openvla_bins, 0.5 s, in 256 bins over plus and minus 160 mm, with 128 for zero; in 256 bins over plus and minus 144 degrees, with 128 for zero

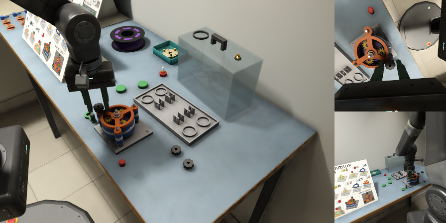R -183 -15 729, 2 73 68, -98 14 -13, 32. Base. Camera 567, -1 -73 -68

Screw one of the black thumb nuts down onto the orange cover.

128 128 128 127 87 90 74 128 128 128
